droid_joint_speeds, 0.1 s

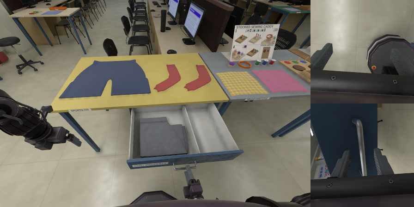R joints -26 40 -66 99 71 3 121, 277 -186 45, 95 0 -31, -31 1 -95, 44. L joints 97 85 -99 122 -83 -4 127, 379 361 246, 9 -1 -100, 0 -100 1, 110. Torso joints 694. Base. Head -5 48. Camera 131 -6 749, 66 -6 -74, -9 -100 0

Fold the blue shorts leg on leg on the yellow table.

[-0.35, 0.21, 0.21, 0.37, -0.03, 0.04, -0.18, 0.60, 0.02, -0.01, 0.01, -0.01, -0.03, 0.02, 0.01, 0.00, -0.009, 0.000, 0.000, 0.00, 0.00, 0.00]
